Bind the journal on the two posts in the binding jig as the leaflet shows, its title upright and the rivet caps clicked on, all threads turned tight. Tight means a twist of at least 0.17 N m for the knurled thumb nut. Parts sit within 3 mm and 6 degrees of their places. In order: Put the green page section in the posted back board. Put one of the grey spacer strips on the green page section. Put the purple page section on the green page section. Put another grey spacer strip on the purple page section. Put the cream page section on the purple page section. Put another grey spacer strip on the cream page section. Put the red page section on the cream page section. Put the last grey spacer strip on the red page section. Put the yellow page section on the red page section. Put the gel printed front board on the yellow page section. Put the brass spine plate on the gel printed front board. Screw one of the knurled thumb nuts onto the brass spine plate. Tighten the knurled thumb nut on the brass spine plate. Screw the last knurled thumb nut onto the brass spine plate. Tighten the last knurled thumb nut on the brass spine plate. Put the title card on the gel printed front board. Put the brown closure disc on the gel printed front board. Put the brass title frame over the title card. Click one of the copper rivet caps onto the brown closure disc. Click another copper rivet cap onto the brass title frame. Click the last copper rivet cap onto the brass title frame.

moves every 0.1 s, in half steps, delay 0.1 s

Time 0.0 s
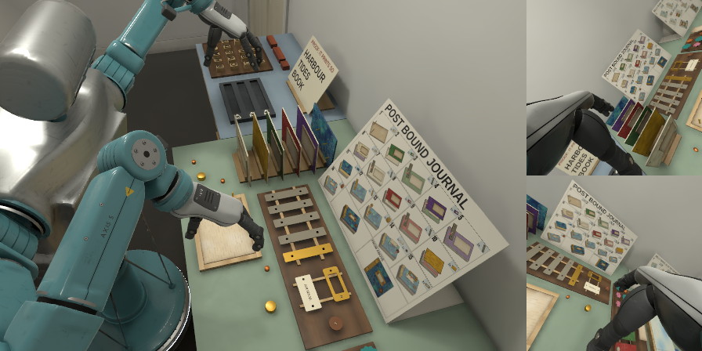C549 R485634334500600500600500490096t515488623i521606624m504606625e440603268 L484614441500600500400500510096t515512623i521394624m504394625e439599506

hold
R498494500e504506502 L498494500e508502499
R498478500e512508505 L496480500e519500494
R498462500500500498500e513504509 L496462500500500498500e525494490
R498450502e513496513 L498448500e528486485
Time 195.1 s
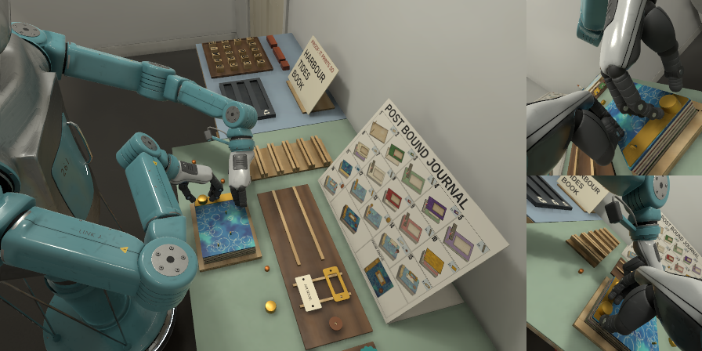C549 R464679393503600500597497525032t515524624i521570626m505570626e463635317 L488682389502598479492521597000t521456580i519459621m506456575e429640462

R500494500 L499498502i499499500
R500480500 L501474503
R500468500 L500450504e509472518
R500464500 L498436513502496501500i499496502
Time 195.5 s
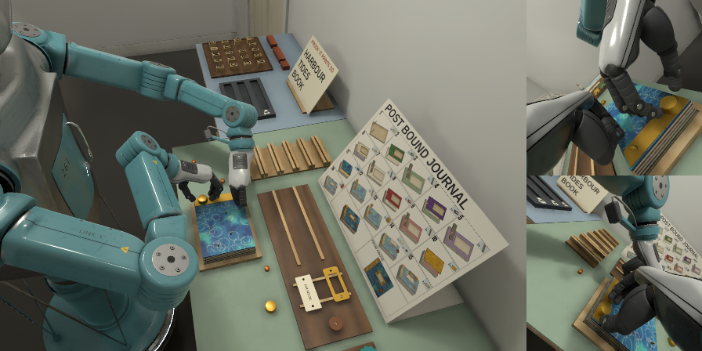C549 R464675393503600500597497525032t515524624i521570626m505570626e464633317 L488677389502598479492521597000t521456580i518458621m506456575e430637463

R506466492500496500500t500496500i500504500m500504500 L494444539504486502500i499495503
R515466474499490502500 L491462578507472503500i499495503
R530472446499480502500i500504500e491460412 L488478608511462505500
R549486412498466504500 L488484618513458506500
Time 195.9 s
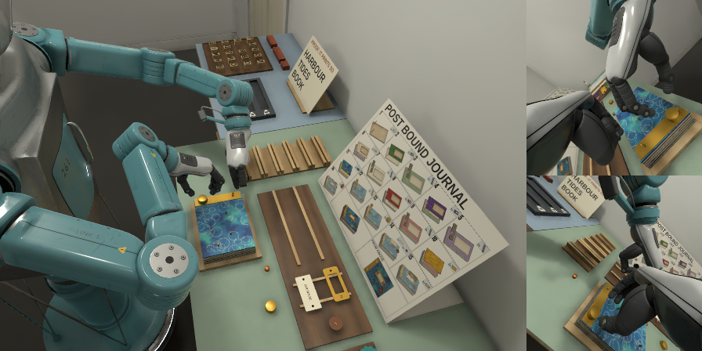C549 R466669389502600500595498530038t515520624i521573626m504574626e464628308 L486669401503599484478517596000t521456580i517453624m506456575e426633479

R563496388498456504500 L488486618513458506500
R565498378498454504500 L488486618513458506500
R564500380496454503500 L487488620513458506500e448470572
R565500383496452505500 L488488623514456507500
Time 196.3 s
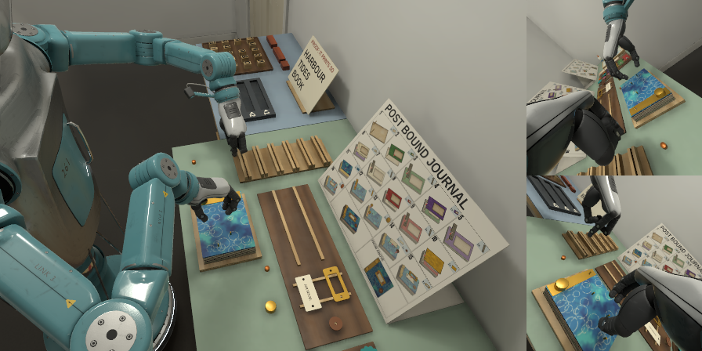C549 R480668363499600498579502561040t515520624i521574626m504574626e448619276 L483665429503600495446506584000t521456580i517454624m506456575e414628496

R568500382498452504500 L491488598510464507500
R569498380499454502500 L495494551505482504500
R571506385499456502500
R575518394496460503500
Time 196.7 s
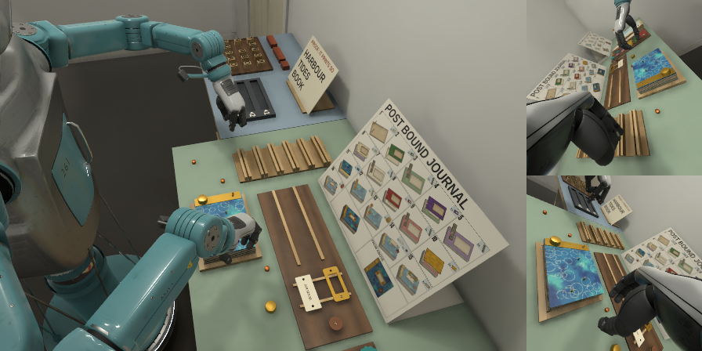C549 R495668338498600497555504583040t515520624i521574626m504574626e436614266 L481664443500600499432500574000t521456580i517454624m506456575e408625502

R572544415496470503500
R560580449499484502500e530522525
R541586475
R520552492 L500500500
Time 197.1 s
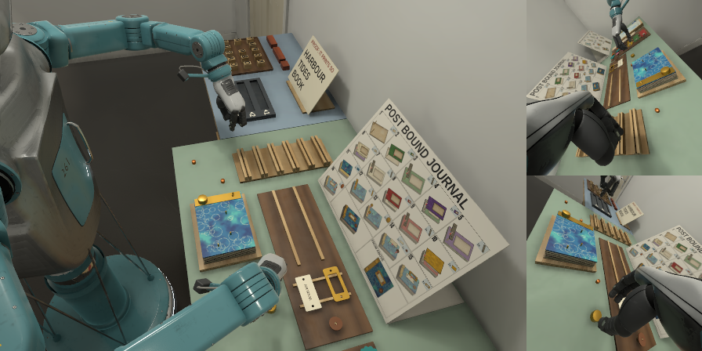C549 R507680326497600496543505590040t515520624i521574626m504574626e441618270 L482664443500600500433500574000t521456580i517454624m506456575e408625502

hold
R499500502499500497500
hold
hold
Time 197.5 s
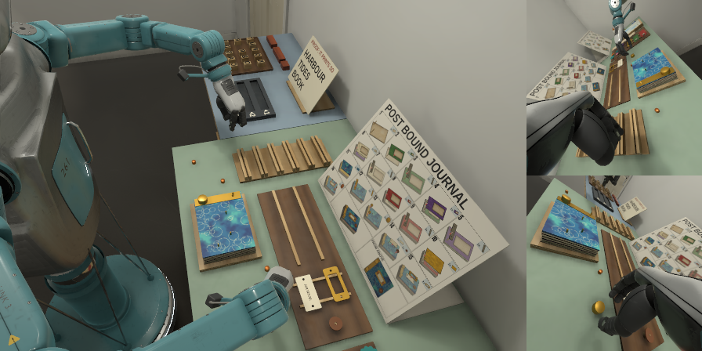C549 R508683325498600495543505590040t515520624i521574626m504574626e441618270 L481664443500600500433500574000t521456580i517454624m506456575e408625502

R497520507
R494540513
R495546511
R497536505
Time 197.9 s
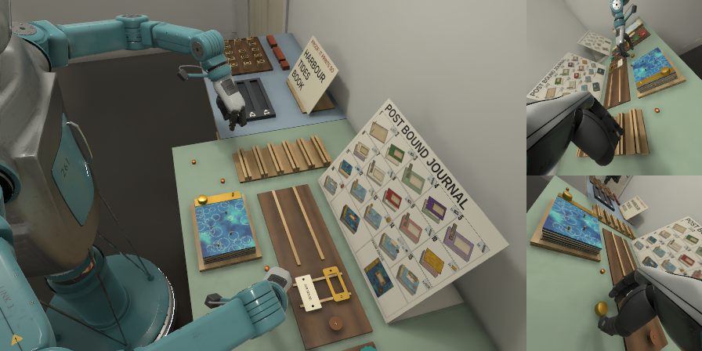C549 R507690327498600495543505590040t515520624i521574626m504574626e442621271 L482664443500600500433500574000t521456580i517454624m506456575e408625502

R499520502
hold
hold
Rt500504500i500497500m500497500
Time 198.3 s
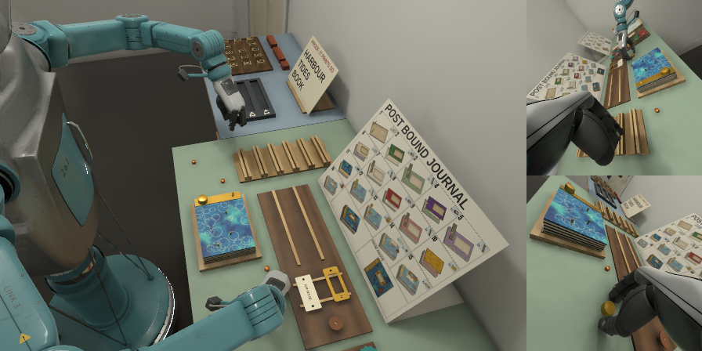C549 R507692328498600496543505590039t515520624i521574625m505574625e442622272 L481664443500600500433500574000t521456580i517454624m506456575e408625502

Rt500506500i500495500m500495500
Ri500495500m500495500
R499504497t500505500i500494500m500495500
Rt500504500i500494500m500495500
Rt500504500i500494500m500495500
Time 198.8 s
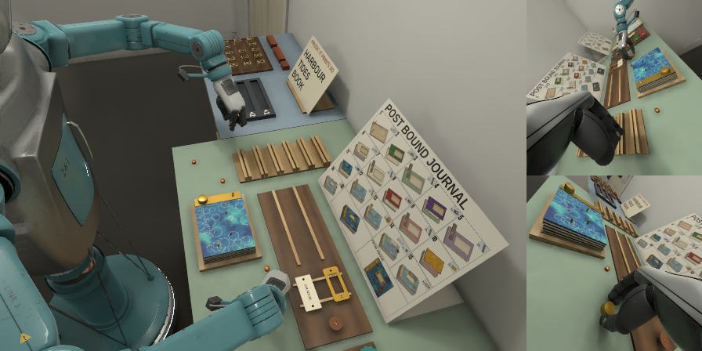C549 R507692328498600496543505590028t515526624i521569626m505568626e442622272 L481664443500600500433500574000t521456580i517454624m506456575e408625502

Rt500504500i500494500m500495500
Rt500504500i500494500m500495500
Rt500501500i500493500m500495500
Ri500497499m500499499
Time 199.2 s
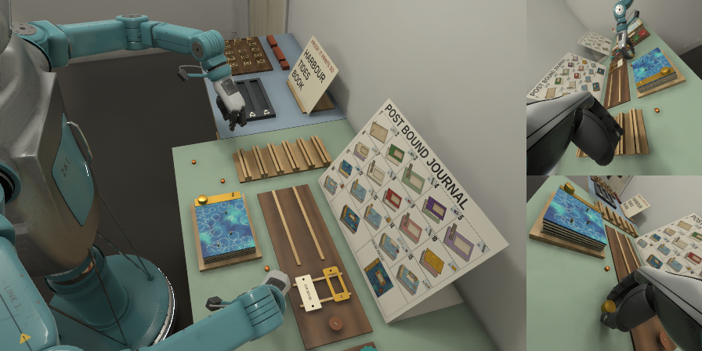C549 R507692328498600496543505590020t515529625i521565626m505563626e442622272 L481664443500600500433500574000t521456580i517454624m506456575e408625502

R499506497497498501500t501506498i500495498m500499499
Rt501511497i499494497m500498498
R498504499t501513496i499492497
Rt501512497m500497499
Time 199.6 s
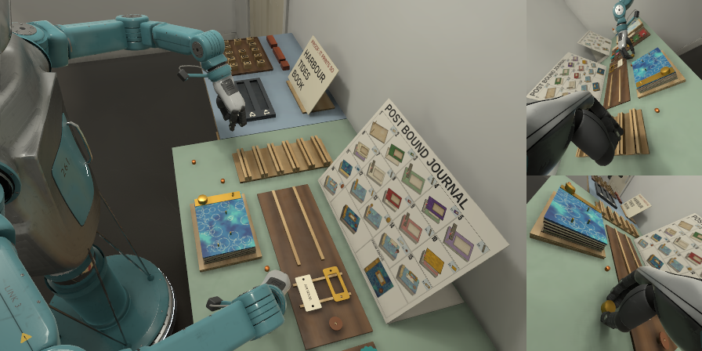C549 R507692328498600495543505590018t515530624i521563625m504562625e442622272 L481664443500600500433500574000t521456580i517454624m506456575e408625502

Rm500497499
Ri500491498
hold
R499500497
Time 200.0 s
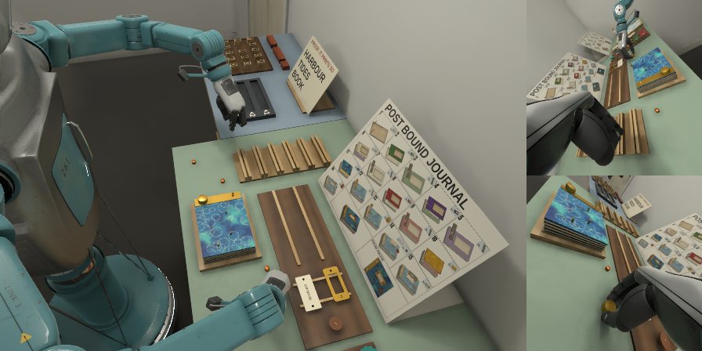C549 R507692328498600495543505590017t515530624i521563625m504562625e442622272 L481664443500600500433500574000t521456580i517454624m506456575e408625502

R499484497
R498458499
R501414503
R499388506500494500500
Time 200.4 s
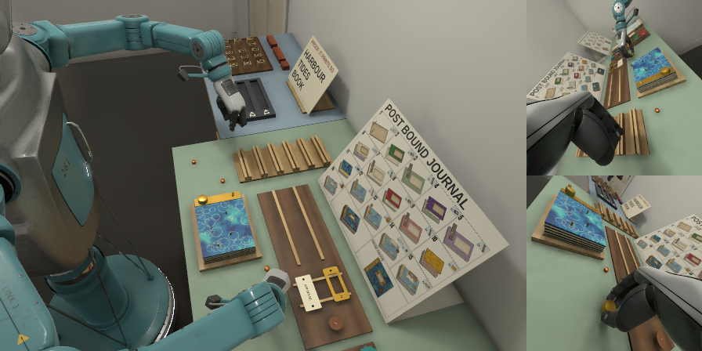C549 R507686327498600495543506590017t515530624i522563626m504562625e441619270 L482664443500600500433500574000t521456580i517454624m506456575e408625502

R491402529500468500500
R480436555497440501500e535484528
R474470578497418501500
R471490588497406501500
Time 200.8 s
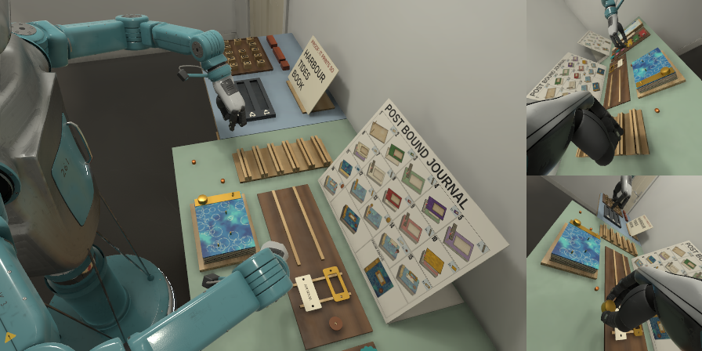C549 R504668335500600493515507599017t515530624i522563626m504562625e448615275 L481664443500600500433500574000t521456580i517454624m506456575e409625502

R468500594497402501500
R468500594497402501500
R468500589497402501500e559502604
R470502585498404499500e552498609
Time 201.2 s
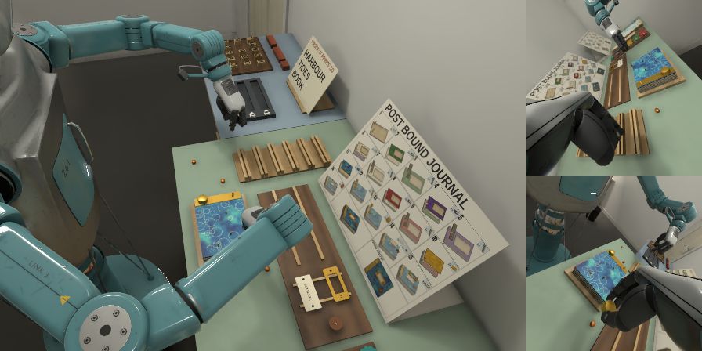C549 R498668354504600493447508584017t515530624i522563626m504562625e461618295 L482664443500600500433500574000t521456580i517454624m506456575e409625502

R473504585500408500500e542498616
R471506584499410502500e533500620
R471506584499412502500e524498625
R472506582499410502500e513496626
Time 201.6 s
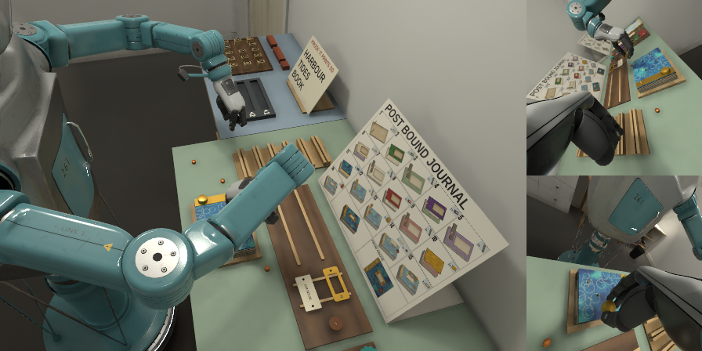C549 R492669372507600497406508532017t515530624i522563626m504562625e468617320 L482664443500600500433500574000t521456580i517454624m506456575e409625502

R474506583499410502500e503482628
R472506582499412502500e492472627
R475506575501418503500e482474616
R478508565501428503500e477486600
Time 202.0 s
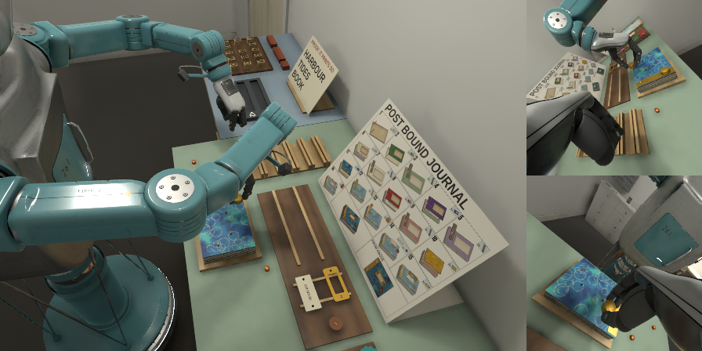C549 R485670391505600501408505462017t515530624i522563626m504562625e466613346 L482664443500600500433500574000t521456580i517454624m506456575e409625502

R486524542500454500500
R494536522500478500500
R499526506500492500500
R499510502
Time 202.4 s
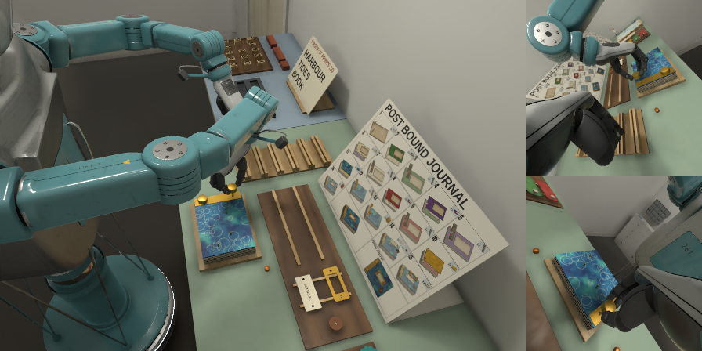C549 R483675397504600502419504442017t515530624i522563626m504562625e463615356 L482664443500600500433500574000t521456580i517454624m506456575e409625502

R500500500501500498500
R500500500
hold
hold
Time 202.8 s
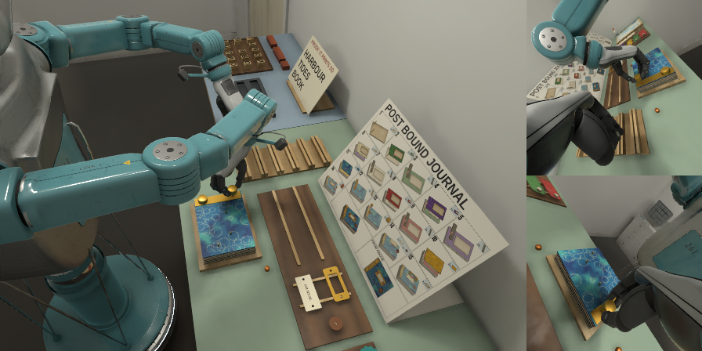C549 R483676397504600503419505442017t515530624i522563626m504562625e463615356 L482664443500600500433500574000t521456580i517454624m506456575e409625502

R501506503
R503512504
R502510501
hold
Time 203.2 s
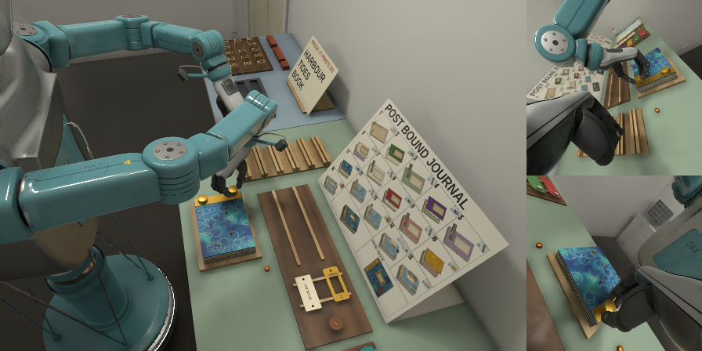C549 R483677398504600503419505442017t515530624i522563626m504562625e463616357 L482664443500600500433500574000t521456580i517454624m506456575e409625502

hold
R500500500
hold
R500502500
R499504502
R499508502
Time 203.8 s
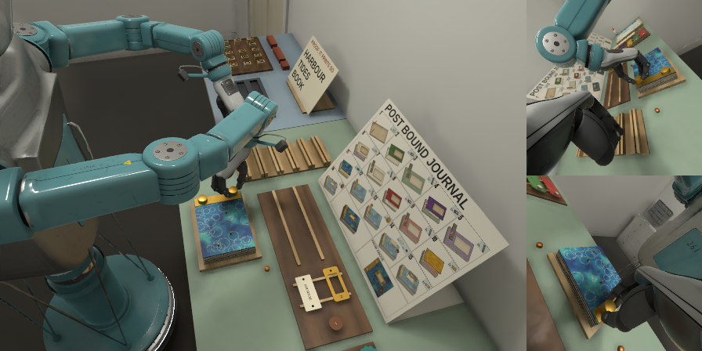C549 R483678398504600503419505442017t515530624i522563626m504562625e463616357 L482664443500600500433500574000t521456580i517454624m506456575e409625502

R500510500
hold
hold
hold
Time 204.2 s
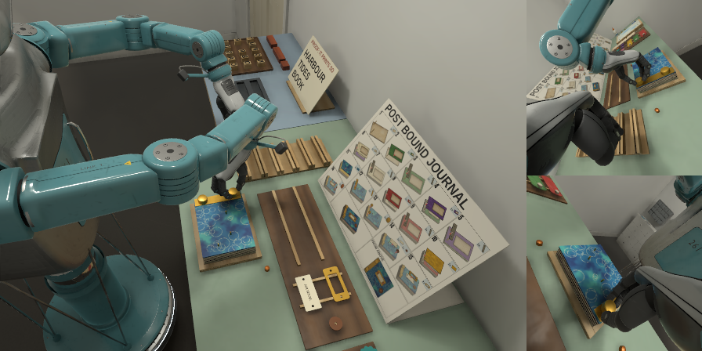C549 R483679398504600503419505442017t515530624i522563626m504562625e462617357 L481664443500600500433500574000t521456580i517454624m506456575e409625502

R500504500
R500508500500508500500
R500508500501548498500
R500502500502590496500
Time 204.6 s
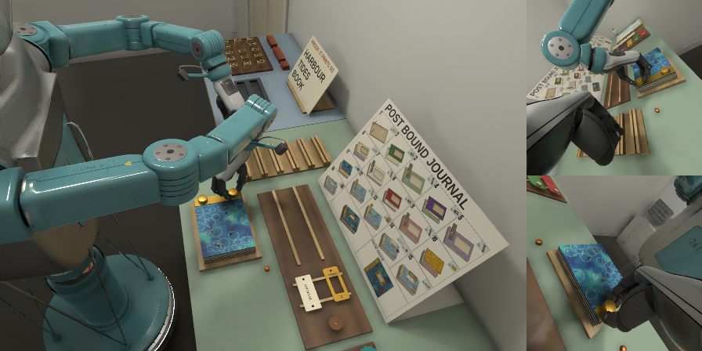C549 R483680398505600502412506453017t515530624i522563626m504562625e463618355 L481664443500600500433500574000t521456580i517454624m506456575e409625502

R500502500502612496500
R502502501501616498500e520514403
R502502501501618498500
R502502501501618498500e509506389
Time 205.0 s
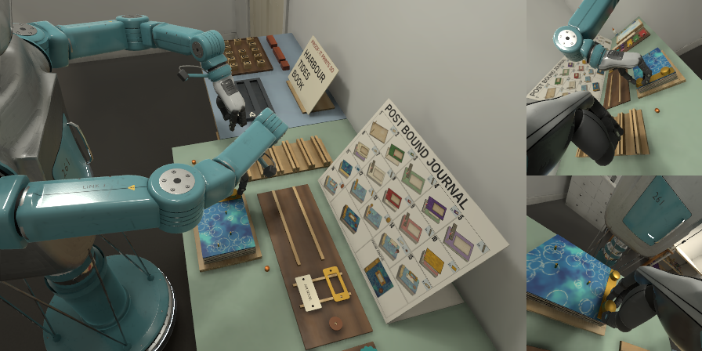C549 R483680398508600497403508522017t514530624i522563626m504562625e467621337 L481664443500600500433500574000t521456580i517454624m506456575e408625502

R502502501499618497500
R503502499499616497500
R503502499499612497500e495484418
R503502499499606497500
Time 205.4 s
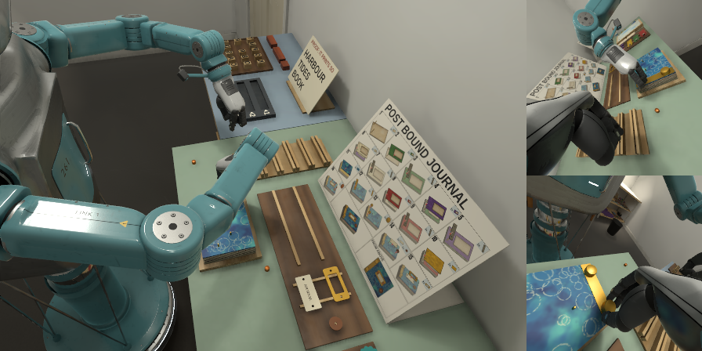C549 R483680398504599490461511591017t515530624i522563626m504562625e467620317 L481664443500600500433500574000t521456580i517454624m506456575e408625502

R503502499498600499500
R503502499500594500500
R503502499500590500500
R501502498500592500500
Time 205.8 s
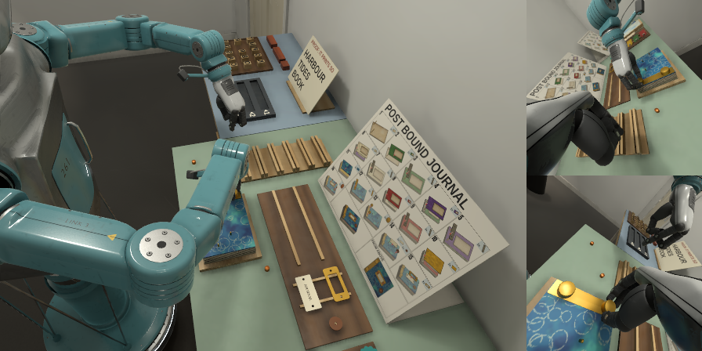C549 R483680398498599488521512597017t515530624i522563626m504562625e467615310 L481664443500600500433500574000t521456580i517454624m506456575e409625502

R501502498499596502500
R501502498499604502500
R501502498498612499500
R502502496498616499500
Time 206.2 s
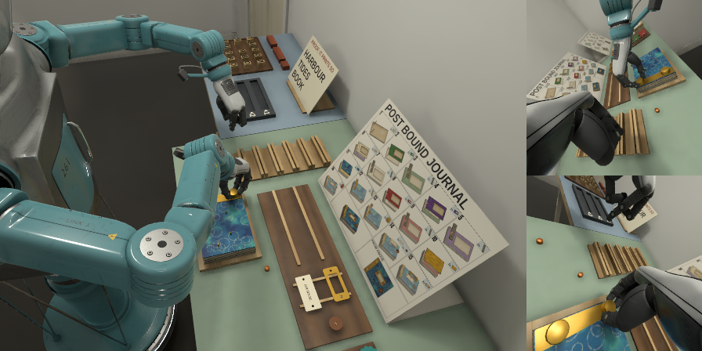C549 R483680398489599494585512551017t515530624i522563626m504562625e467618315 L481664443500600500433500574000t521456580i517454624m506456575e409625502

R502502496500618500500
R501502498500618500500e500522578
R499502497498616499500e498514583
R498502499497616501500e500484584
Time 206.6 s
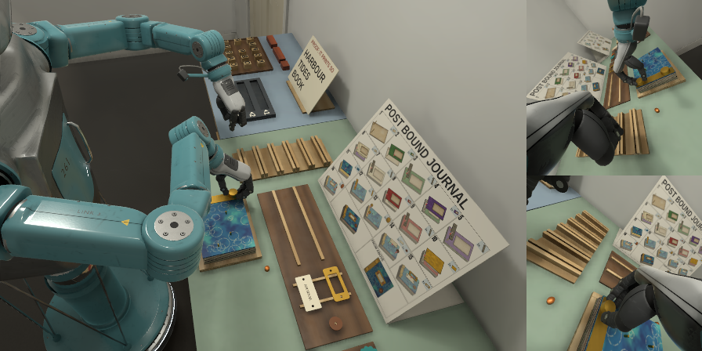C549 R483680398489599504595512470017t514529624i522562625m504561625e467623330 L481664443500600500433500574000t521456580i517454624m506456575e408625502

R498502499499616502500e500462582
R498502499500616500500e496460573
R498502499500616500500t503512497m500499500e491472565
R498500499500584500500e492480545
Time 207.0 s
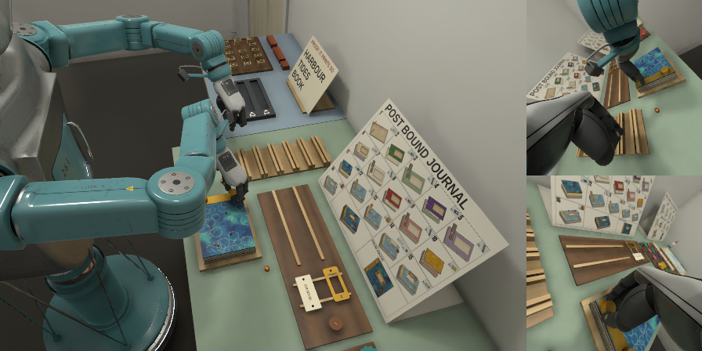C549 R483680398495599512540513409018t514529624i522562625m504561625e466616346 L481664443500600500433500574000t521456580i517454624m506456575e409625502

R500500500500538500500t503511497i499493498
R500500500t501505499i499497499
Rt499500500i500501500m500500499
Rt500499500m500501500
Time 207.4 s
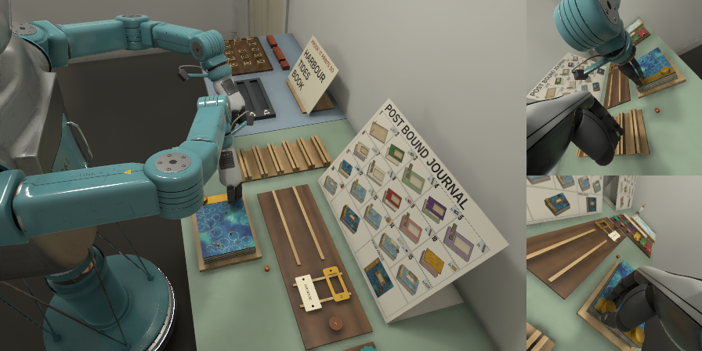C549 R483680398497599512524512404020t514528625i521563626m504562625e466615348 L482664443500600500433500574000t521456580i517454624m506456575e408625502

Rt500498500i500502500m500502500
Rt500498500i500502500m500503500
Rt500496500i500504500m500504500
Rt501496500i500506500m500506500
Rt501498500i500504500
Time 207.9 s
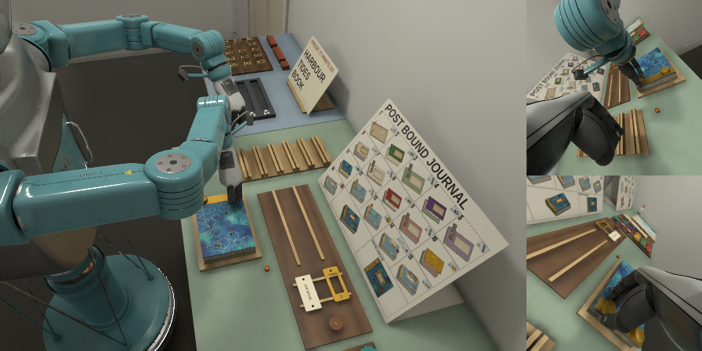C549 R483680398497599512524513404026t514525625i522566626m504565625e466615348 L481664443500600500433500574000t521456580i517454624m506456575e408625502

hold
hold
hold
R502496501502452501500
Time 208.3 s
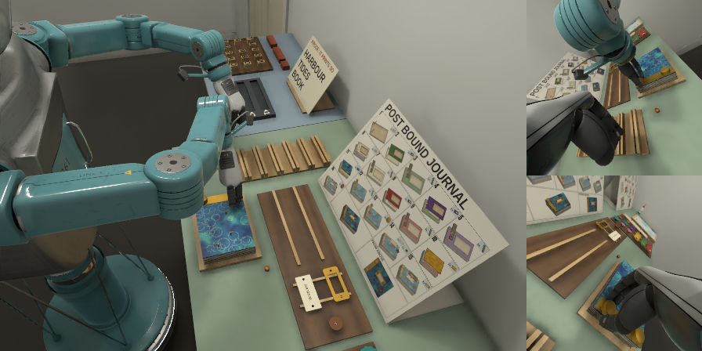C549 R483680398496599512528513405031t515524625i522570626m504569625e466615348 L481664443500600500433500574000t521456580i517454624m506456575e408625502

R502496501504402502500
R503496499502380501500e514464443
R502500501500380500500
R501500503500380500500
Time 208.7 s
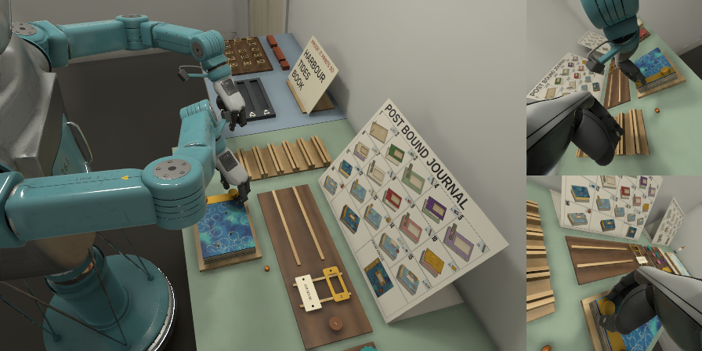C549 R483680398488599507585514449031t515524625i522570626m504569625e468609337 L481664443500600500433500574000t521456580i517454624m506456575e409625502

R499500502500378500500e504474427
R500500500500378500500
R499500502499380502500
R499500502501382503500e494486437
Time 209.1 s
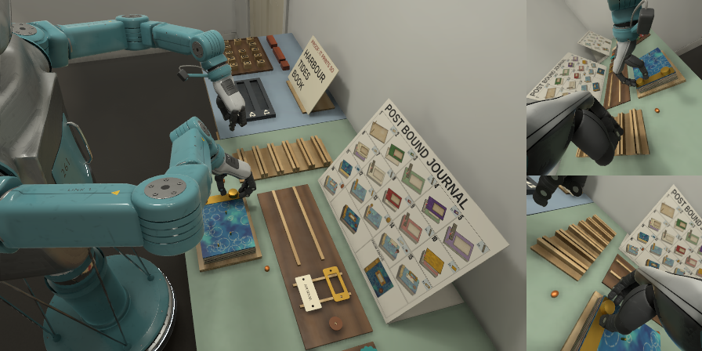C549 R483680398487599494593514533031t515524625i522570626m504569625e469605322 L481664443500600500433500574000t521456580i517454624m506456575e408625502

R501500503502386501500
R501498503502398501500e494476471
R502498501502412501500
R502498501502420501500
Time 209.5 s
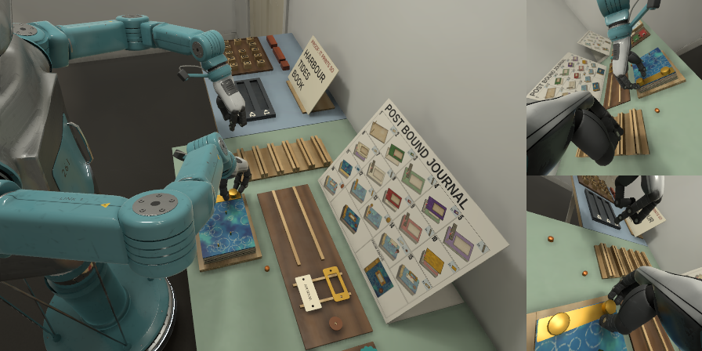C549 R483680398494599487545514588031t515524625i522570626m504569625e468601315 L481664443500600500433500574000t521456580i517454624m506456575e408625502

R500500500502420501500
R501500503500418500500e502542501
R499502502500418500500
R498502499500410500500
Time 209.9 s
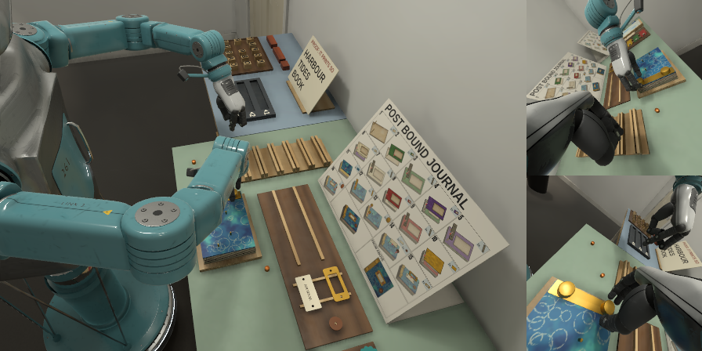C549 R483680398502599486482514597031t515524625i522570626m504569625e468608316 L481664443500600500433500574000t521456580i517454624m506456575e409625502

R498500499500400500500
R498500499500390500500
R498500499500384500500
R498500499500380500500e499508590
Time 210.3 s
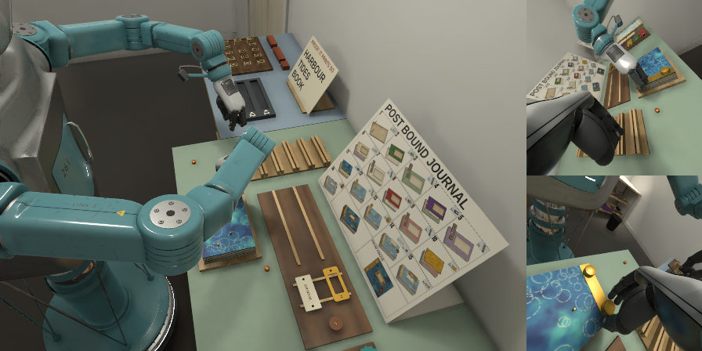C549 R483680398511599493417513555031t515524625i522570626m504569625e469616327 L482664443500600500433500574000t521456580i517454624m506456575e409625502

R498500499499378497500
R499500497499378497500
R499502497499378497500t500502500i500499500e487492583
R502502496499378497500t500507500i500494500m500496500
